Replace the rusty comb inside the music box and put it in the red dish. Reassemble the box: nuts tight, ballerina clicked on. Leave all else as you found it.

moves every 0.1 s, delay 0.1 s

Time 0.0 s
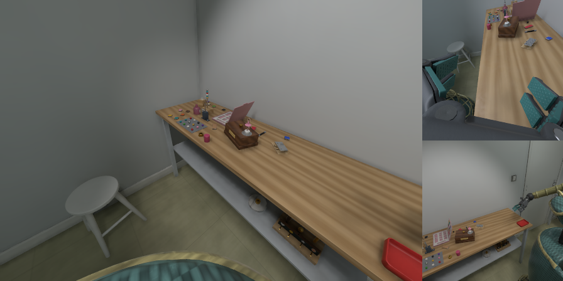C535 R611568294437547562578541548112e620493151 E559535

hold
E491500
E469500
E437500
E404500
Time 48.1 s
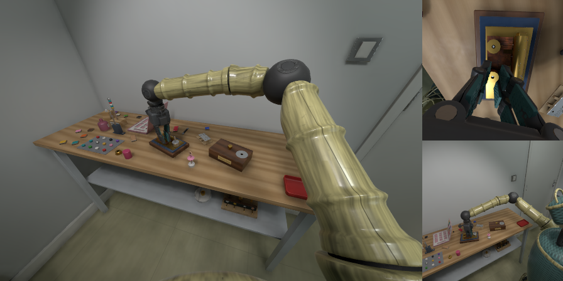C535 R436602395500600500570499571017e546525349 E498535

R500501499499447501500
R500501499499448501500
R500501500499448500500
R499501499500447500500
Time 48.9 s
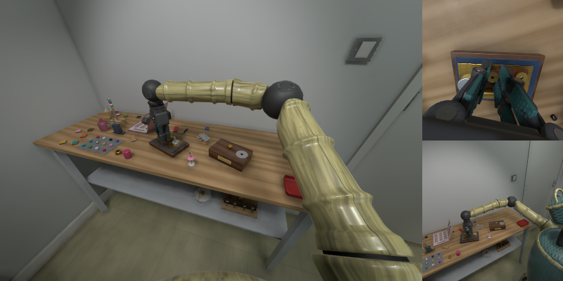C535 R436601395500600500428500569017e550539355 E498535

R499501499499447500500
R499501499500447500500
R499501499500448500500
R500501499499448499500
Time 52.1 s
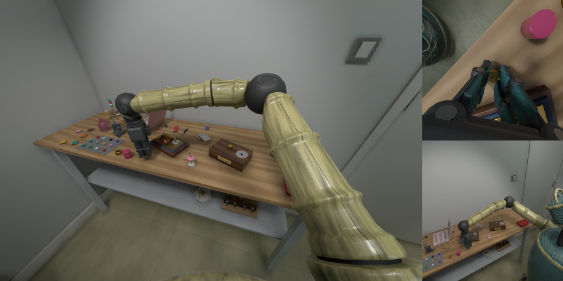C535 R418609375500600499480501598017e535534352 E498535

R499511500501508500500
R500510499
R500506500500500500500
R500502500
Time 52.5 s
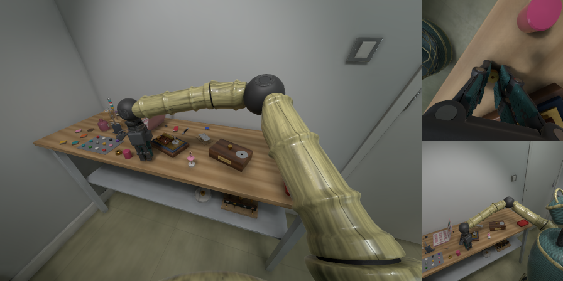C535 R418614375500600500490500599017e534534352 E498535

hold
hold
R500501500500500500513
hold
hold
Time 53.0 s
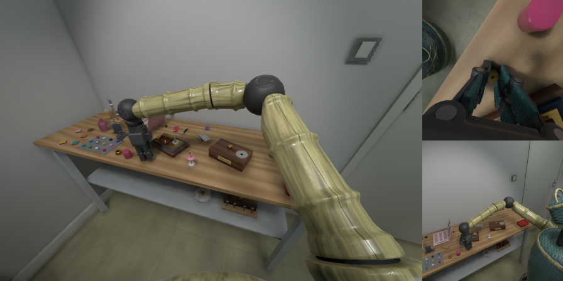C535 R418614375500600500490500599017e534535352 E498535

hold
hold
hold
R500491500500504500500
R500482500500510500500
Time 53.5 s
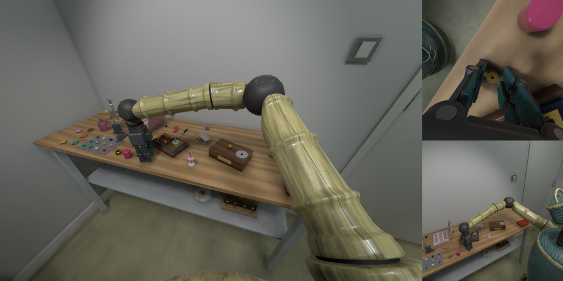C535 R418615375500600500490500599030e534535352 E498535

R500478499500521500500
R500481499500531500500
R500483500500537500500
R500483501500538500500
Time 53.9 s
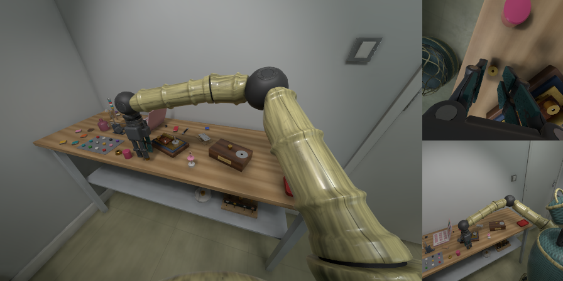C535 R418607375500600500520500598030e534528349 E498535

R501484502500538500500
R501486504500538500500
R502489507500538500500
R503491510500539500500
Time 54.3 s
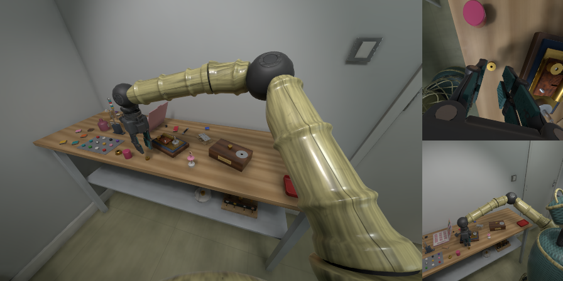C535 R418600376500600500570500571030e532520345 E498535

R504494513500539500500
R504495514501538500500
R505497515501538500500
R505498516500538500500
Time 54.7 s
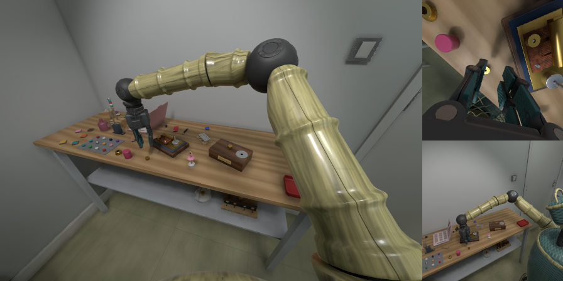C535 R419597381500600500598500521030e531514341 E498535

R505498517500538500500
R505498517500538500500
R506498516500538500500
R506498517501538500500
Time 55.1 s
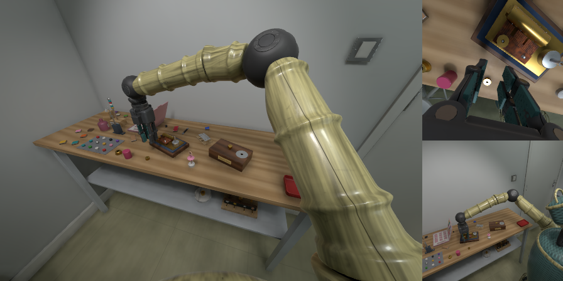C535 R422596388500600500593500464030e528510338 E498535

R505499517501538500500
R504498517500538500500
R505498516500538500500e496502500
R505498516500536500500e499505503
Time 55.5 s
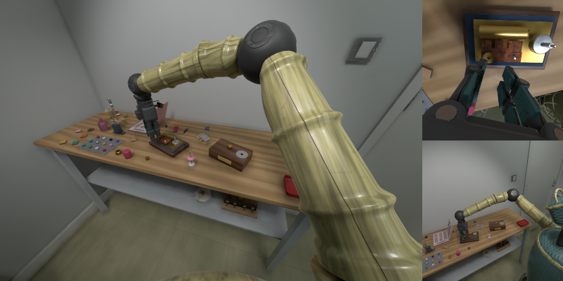C535 R424596396500600500558500419030e524508336 E498535

R505500513500529500500e497502501
R503499509501521500500e496498498
R501499503501511500500
hold
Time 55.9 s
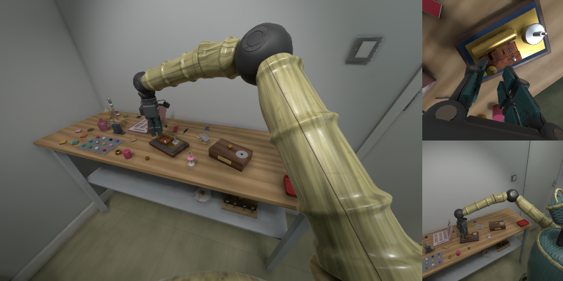C535 R426595402500600500517500402030e523508336 E498535

hold
hold
R500508500
R500516500
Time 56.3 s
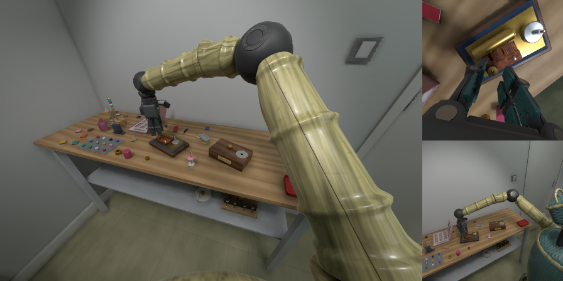C535 R426595402500600500515500401030e523508336 E498535

R499518500
R500513500
R500506499
R500502500
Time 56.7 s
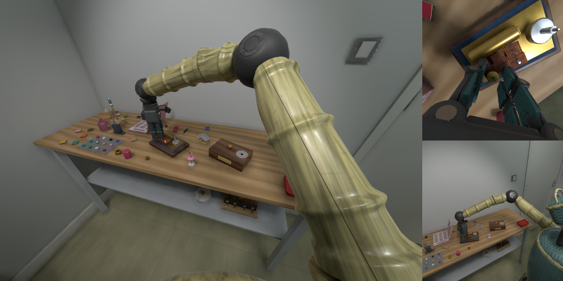C535 R426602402500600500515500401030e523511337 E498535

hold
R500500500500500500481
hold
hold
hold
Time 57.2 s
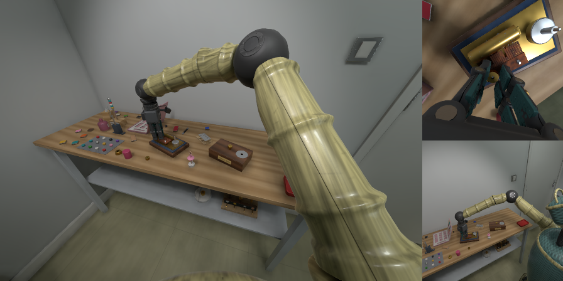C535 R426602402500600500515500401017e523511337 E498535

hold
hold
R500500500500478500500
R500500500500456500500
R500500500500447500500
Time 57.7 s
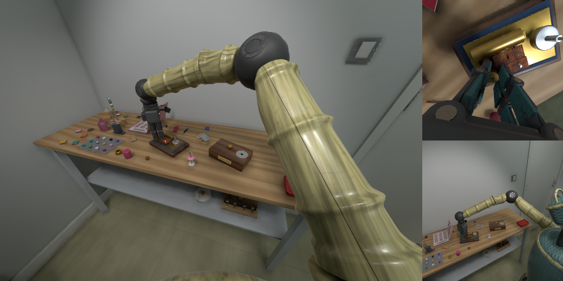C535 R426602402500600500536500407017e524512338 E498535

R500500500500447500500
R500500500499447500500
R500500500499447500500
R500500500500447500500e508515510
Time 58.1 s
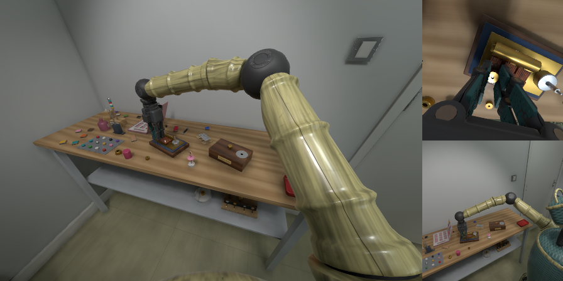C535 R426602402500600500592500461017e529519344 E498535

R500500500500447500500
R500500499500447500500
R500500499500447500500
R500500499500447500500
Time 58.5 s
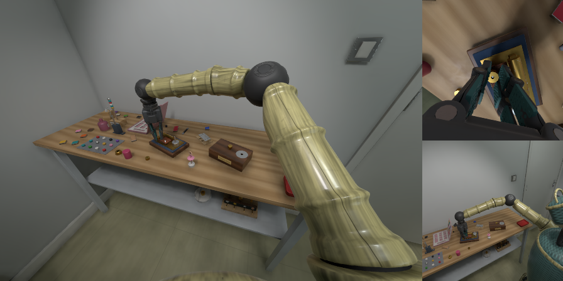C535 R426602402500600501592499539017e532526348 E498535

R500500500499447500500
R500500500499447500500
R500500500500447500500
R500500499500447500500
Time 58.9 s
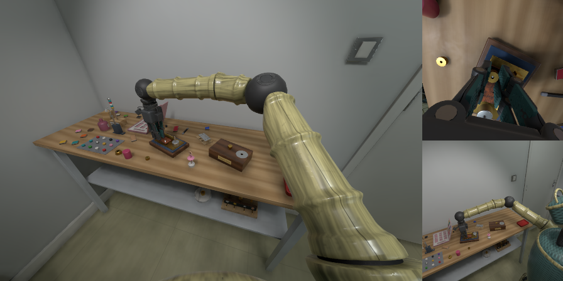C535 R426602402500600500537500593017e535533352 E498535

R500500499500446500500
R500500499499447500500
R500500500499447500500
R500500500499447500500
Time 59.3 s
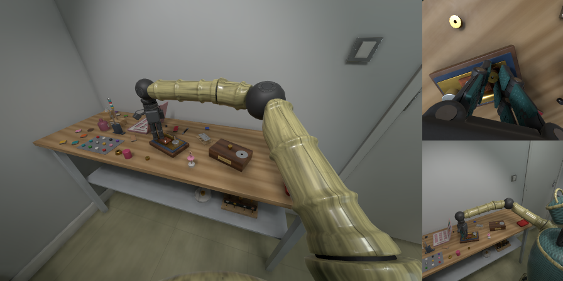C535 R426602402500600500458500591017e537539354 E498535

R500500499500447500500
R500500499500448500500
R500500499500449500500
R500500499500449500500
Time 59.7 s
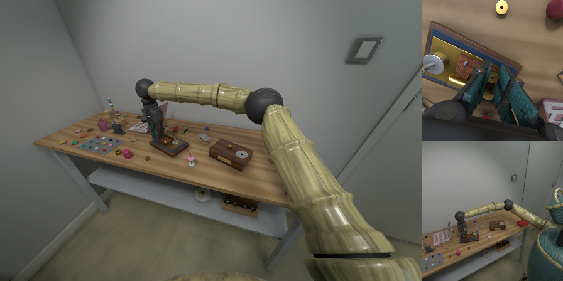C535 R426602402500600500406500534017e538545356 E498535

R500500499500449500500
R500500499500450500500
R500500499500451499500
R500500499500465499500
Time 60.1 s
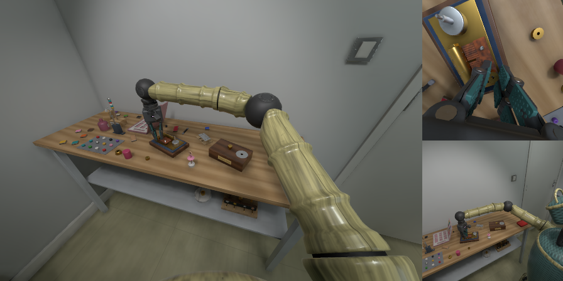C535 R426602402499600500408500460017e538549357 E498535

R500500499500484500500
hold
hold
R500500499499512500510
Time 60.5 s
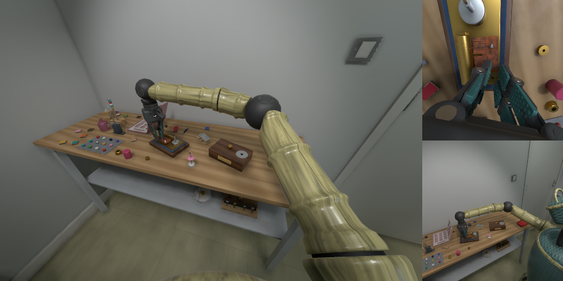C535 R426602402500600500420500440017e538550358 E498535

R500500499499526500500e499489497
R500500500500539500500
R500499500500548500500e498483495
R499500500500552500500
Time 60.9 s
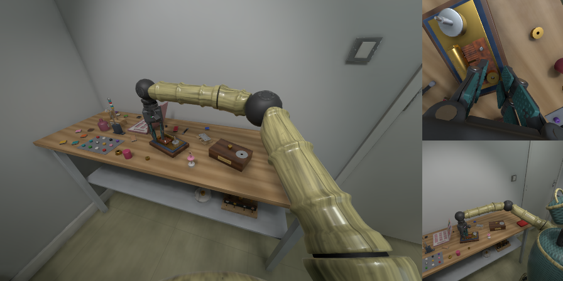C535 R426602402500600500402500480027e538547357 E498535

R500500500500552500500
R500499499500552500500
R500499500500553500500
R500499500500553500500
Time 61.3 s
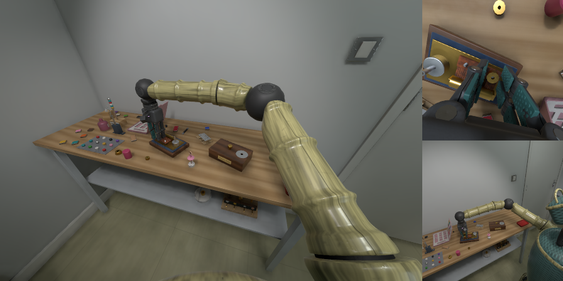C535 R426602402500600500417500555027e537541355 E498535

R500500500500552500500
R500500500500552500500
R500499500501553500500
R500499499500553500500
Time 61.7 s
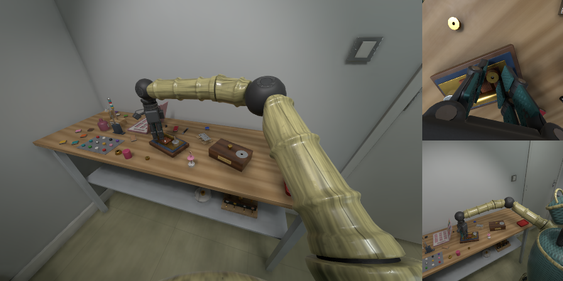C535 R426602402500600500481500598027e535536353 E498535

R500500500500552500500
R500500500500552500500
R500500499500552500500
R500499500501553500500
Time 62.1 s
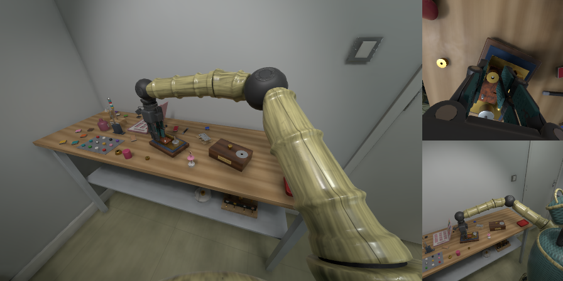C535 R426602402500600500548500588027e534530350 E498535

R500499500501554500500
R500499500500555501500e492481490
R500500500500555501500
R500499500500555500500
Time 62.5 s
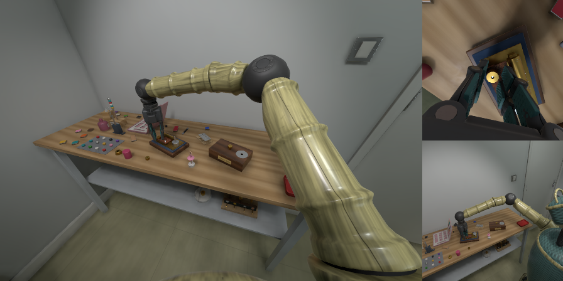C535 R426602402500600500599500515027e531523346 E498535

R499499499500555500500
R500499500500555500500
R500499500500555500500
R500500500500555500500
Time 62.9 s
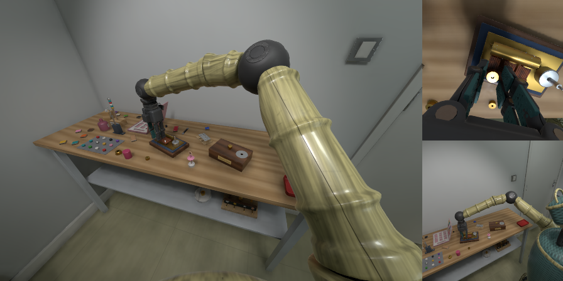C535 R426602402500600500578500437027e526515341 E498535

R500500500500555500500e483482483
R500499499500542500485e488488489
R499499499500510500500e505505505
R500500500500479500500
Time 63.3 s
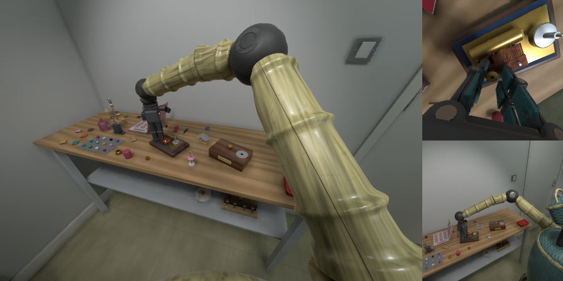C535 R426602402500600500522500402019e521509336 E498535

R501501501500458500500
R501501501500447500500
R501501500500444500494
R501501500500445500500
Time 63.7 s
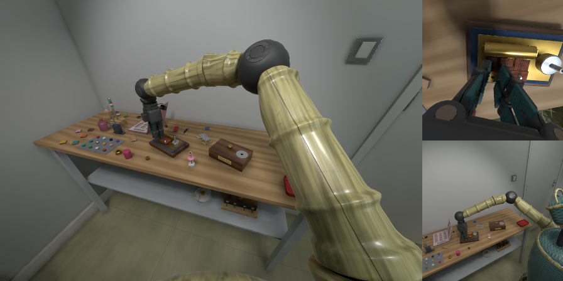C535 R426602402500600500575500434017e526515341 E498535

R500501500500449500500
R500501500500451500500e507512508
R500501500500449500500
R500501500500446500500e507514508
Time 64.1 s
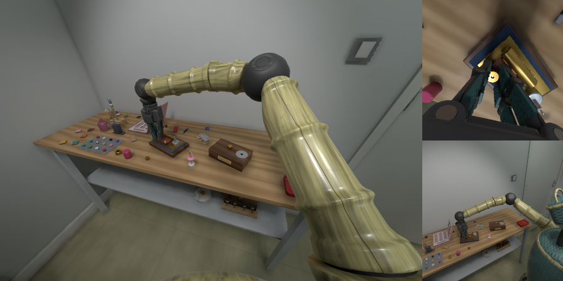C535 R426602402500600500600500504017e530522346 E498535

R501501500500445500500
R501501500500446500500
R501501500499447500500
R500501500499447500500
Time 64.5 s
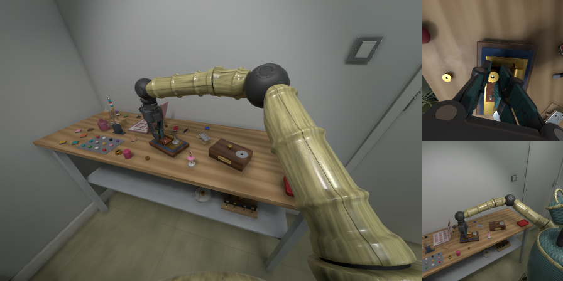C535 R426601402500600501566500575017e534527349 E498535

R500501500500447500500
R500501500500447500500
R500501500500447500500
R500501500500447500500e503512505
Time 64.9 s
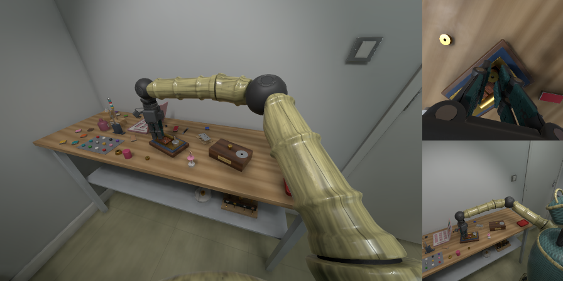C535 R426601402500600500494500600017e536534352 E498535

R500501500500447500500
R500501500500447500500
R500501500500447500500
R500501500500447500500
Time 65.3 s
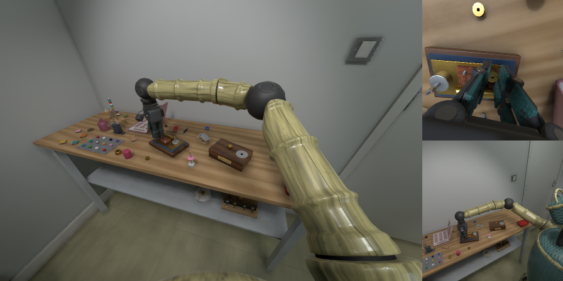C535 R426601402500600500425499566017e537540354 E498535

R500501500500447499500
R500501500500446499500
R500501500500446500500
R500501500500447500500
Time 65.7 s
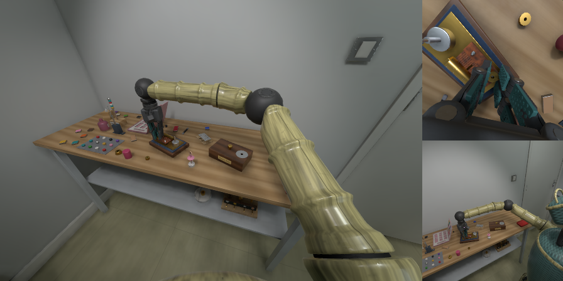C535 R426601402500600500400500492017e537545356 E498535

R500501500500452500500
R500501500500471500500
hold
hold
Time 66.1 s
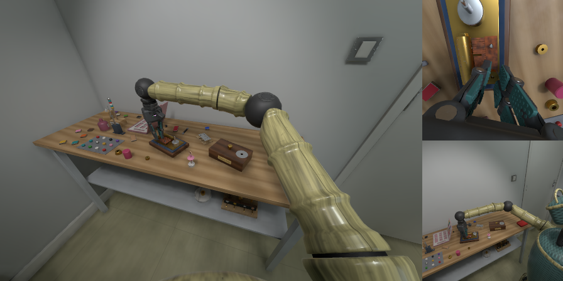C535 R426601402500600500419500441017e538548357 E498535

R500501500500502500510
R500501500500511500500
R500501500500523500500e499491498
R500500500500537500500e498483495
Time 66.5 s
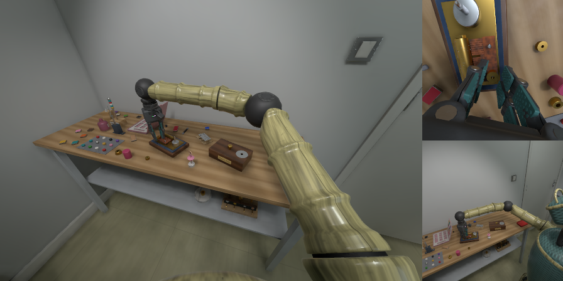C535 R426602402500600500413500451027e538548357 E498535

R500499500500548500500
R500500500500552500500
R500500500500552500500
R500499499500553501500
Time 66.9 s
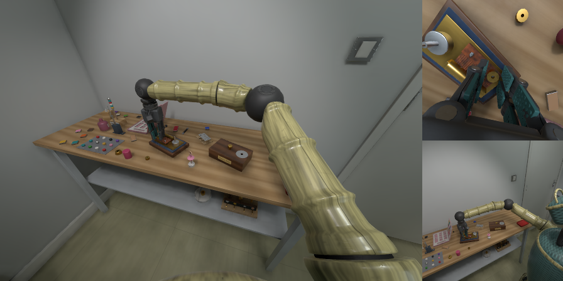C535 R426602402500600500402500519027e537542355 E498535

R500499500500553501500
R501499500500552500500
R500500500500552500500
R499499500500553500500
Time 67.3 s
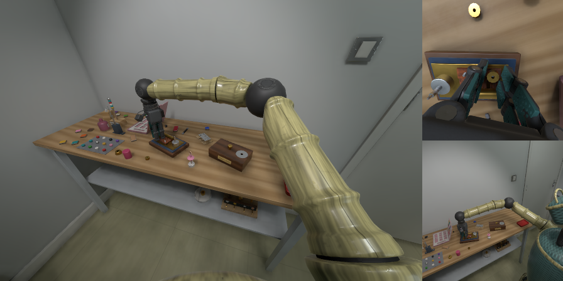C535 R426602402500600500444500583027e536537353 E498535

R500500500500553500500
R501500500500552500500e496483493
R500499499500552500500
R500499499500552500500
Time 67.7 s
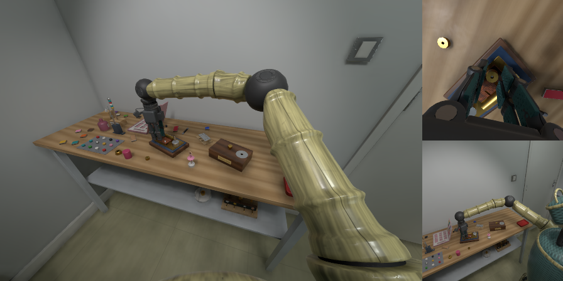C535 R426602402500600500520500598027e534531351 E498535

R499500500500553500500
R500500501501553500500
R500499500501554500500
R500499499500555500500e491482488
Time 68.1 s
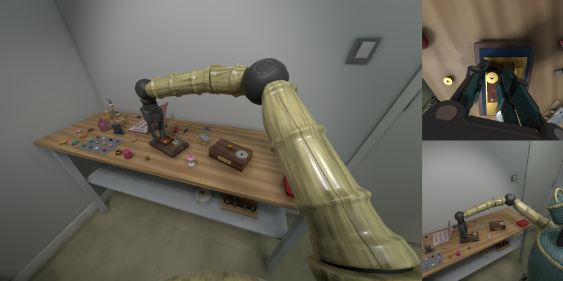C535 R426602402500600500584499554027e531524347 E498535

R500499500500555501500
R500499500500555500500
R500499500500555500500
R499500500500555500500
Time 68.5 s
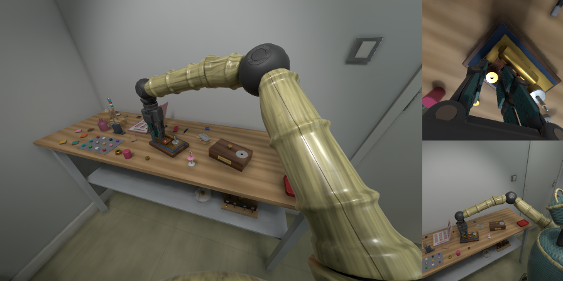C535 R426602402500600500596500474027e527517342 E498535

R500500499500555500500e484481484
R500499500500555500500
R500499499500555500500
R500500500500542500485
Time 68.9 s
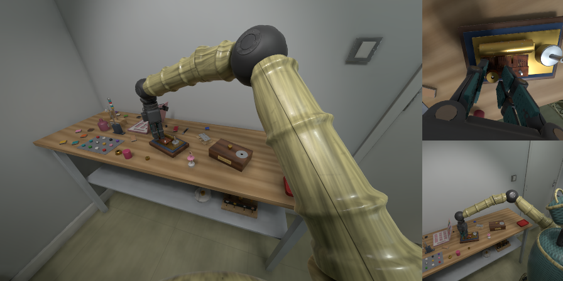C535 R426602402500600500546500411027e521509336 E498535

R500500500500510500500e506505506
R500499500501479500500e520518519
R501500501500458500500
R501500501500448500500
